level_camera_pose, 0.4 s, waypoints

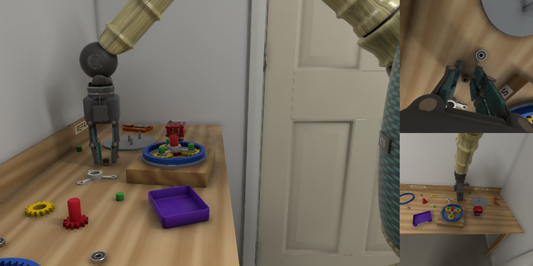R -238 267 822, 0 100 0, 99 0 15, 28. Camera 295, 0 25 97, 100 0 0
R441567455500600500599500515028

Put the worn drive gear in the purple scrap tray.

R441567456500600501599500515003
